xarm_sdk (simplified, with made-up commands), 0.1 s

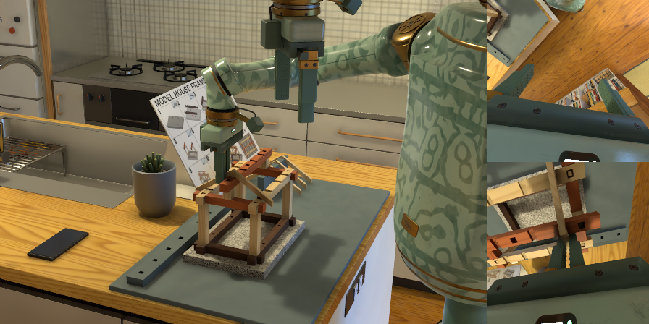R 418 -322 202, 0 0 -100, 58 81 0, 7. L 398 117 482, 0 0 -100, 0 100 0, 110. Base. Camera 662 1005 732, -20 -92 -34, -98 21 1
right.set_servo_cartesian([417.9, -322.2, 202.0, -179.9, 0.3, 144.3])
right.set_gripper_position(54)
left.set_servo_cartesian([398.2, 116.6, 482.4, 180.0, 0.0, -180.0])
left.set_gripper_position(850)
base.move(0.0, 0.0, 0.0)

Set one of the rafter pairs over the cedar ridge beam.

right.set_servo_cartesian([417.4, -322.3, 198.8, -179.7, -0.1, 144.4])
right.set_gripper_position(0)
left.set_servo_cartesian([398.8, 116.3, 482.3, 180.0, 0.0, -180.0])
base.move(0.0, 0.1, 0.0)
